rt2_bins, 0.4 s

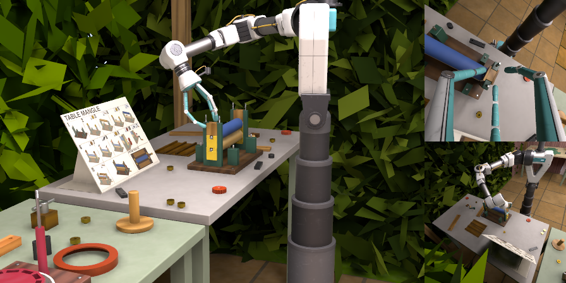R 382 -202 195, -51 12 -85, 23 97 1, 51, tips 0 -32 199, 27 16 200, -27 16 199. Base. Camera 6 1903 634, 17 -96 -24, -98 -17 -1

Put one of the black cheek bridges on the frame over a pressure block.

0 117 123 168 140 116 152 186 128 129 128 127 127 128 129 127 128 128 128 128
